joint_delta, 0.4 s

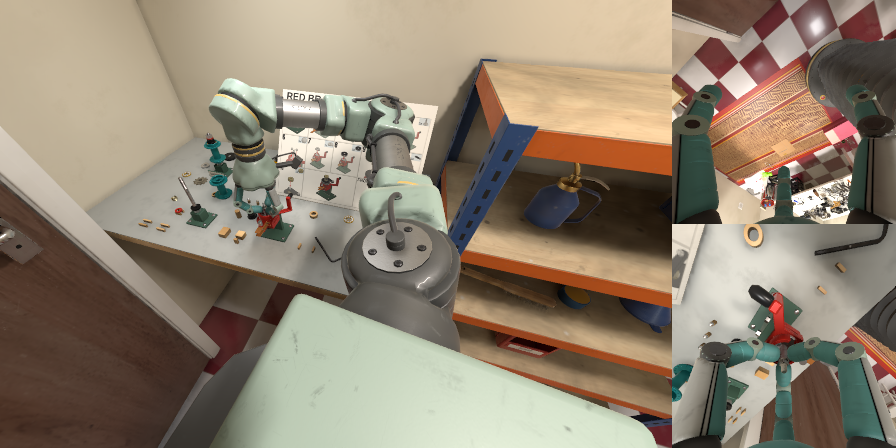R joints 77 79 -66 117 -131 125 73, 373 -422 94, -1 1 -100, -20 98 1, 11, tips 0 -14 132, 12 6 132, -12 7 132. L joints -11 119 30 123 -91 106 -81, 326 357 242, 0 0 -100, 0 -100 0, 142, tips 0 82 147, 71 -41 147, -71 -41 147. Torso joints 316. Base. Head -68 46. Camera 54 -75 503, 26 -65 -72, -93 -37 0

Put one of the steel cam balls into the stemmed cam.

R500498500499499500501508t500497500i503502500m497502500 E500500
